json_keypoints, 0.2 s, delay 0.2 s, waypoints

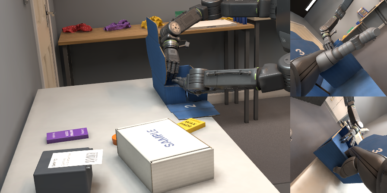R 566 -112 839, 22 6 -97, -5 100 5, 3, tips 13 32 104, 18 47 105, 3 48 105, -10 49 102, -24 50 92. L 536 74 811, 3 -49 -87, -7 87 -49, 39, tips 103 -2 27, 17 -52 105, 2 -54 106, -15 -122 82, -34 -103 72. Base. Camera 830 1513 1270, -9 -95 -29, -99 11 -7
{"right": {"points": [538.9, -119.1, 956.3, 566.1, -123.5, 838.9, 564.9, -100.2, 840.0], "thumb": [12.9, 31.7, 103.7], "index": [18.1, 47.2, 105.1], "middle": [2.9, 48.1, 104.7], "ring": [-10.1, 49.1, 101.8], "little": [-23.6, 49.7, 91.9]}, "left": {"points": [532.6, 132.7, 915.4, 533.5, 99.9, 796.3, 537.9, 48.8, 824.9], "thumb": [102.7, -1.7, 27.0], "index": [17.5, -52.0, 105.3], "middle": [1.6, -54.0, 106.4], "ring": [-14.8, -121.8, 81.6], "little": [-33.9, -102.8, 71.9]}, "base": [0.0, 0.0, 0.000]}

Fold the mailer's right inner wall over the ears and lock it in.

{"right": {"points": [527.1, -125.3, 946.7, 568.7, -122.7, 833.8, 567.9, -102.8, 835.7], "thumb": [15.8, 50.5, 95.8], "index": [16.7, 37.0, 100.6], "middle": [4.0, 41.7, 101.8], "ring": [-10.3, 45.2, 100.3], "little": [-23.5, 45.6, 90.8]}, "left": {"points": [533.6, 132.8, 913.9, 533.3, 99.3, 795.1, 538.3, 49.4, 823.1], "thumb": [102.6, -0.5, 26.3], "index": [17.4, -51.9, 105.3], "middle": [1.9, -51.8, 106.0], "ring": [-14.6, -121.4, 81.8], "little": [-34.0, -102.8, 72.0]}, "base": [-0.1, 0.2, 0.001]}
